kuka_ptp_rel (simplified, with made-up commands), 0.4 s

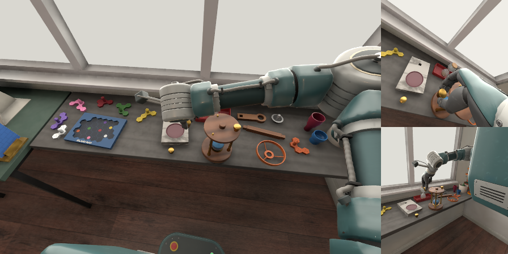R joints 97 14 -102 114 56 -90 111, 471 84 220, 1 0 -100, 99 -13 1, 19, tips 15 29 124, 24 63 125, 7 62 125, -10 42 56, -22 41 51. Torso joints 706. Base. Camera 127 12 660, 59 11 -80, 18 -98 0

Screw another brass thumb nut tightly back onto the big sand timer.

PTP_REL {A1 3.36, A2 12.59, A3 1.10, A4 2.88, A5 4.65, A6 25.58, A7 -39.14}
GRIP(3.7)
SET_torso({t1 2.9})
